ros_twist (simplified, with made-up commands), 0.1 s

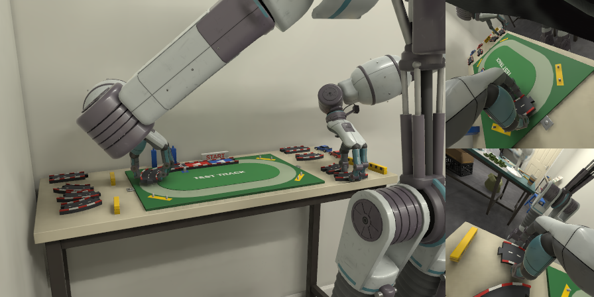R 387 -183 13, 0 0 -100, -100 10 0, 49, tips 21 21 154, 30 90 155, 6 90 154. L 567 432 29, 5 14 -99, 18 97 15, 48, tips 21 -23 153, 30 -91 154, 6 -92 154. Base. Camera -653 627 418, 91 -33 -25, -34 -94 -1

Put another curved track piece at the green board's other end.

right_twist: {linear: {x: 0.011, y: 0.008, z: 0.088}, angular: {x: -0.02, y: -0.01, z: -0.13}}
right_gripper: {position: 0.033}
right_thumb: {thumb_x: 0.000, thumb_y: 0.014, thumb_z: -0.002}
right_index: {index_x: 0.004, index_y: -0.012, index_z: -0.002}
right_middle: {middle_x: 0.000, middle_y: -0.015, middle_z: 0.003}
left_twist: {linear: {x: 0.000, y: 0.006, z: -0.014}, angular: {x: -0.25, y: 0.05, z: -0.06}}
left_gripper: {position: 0.033}
left_thumb: {thumb_x: 0.000, thumb_y: 0.000, thumb_z: 0.000}
left_index: {index_x: 0.000, index_y: 0.000, index_z: 0.000}
left_middle: {middle_x: 0.000, middle_y: 0.000, middle_z: 0.000}
cmd_vel: {linear: {x: 0.000, y: 0.000}, angular: {z: 0.00}}
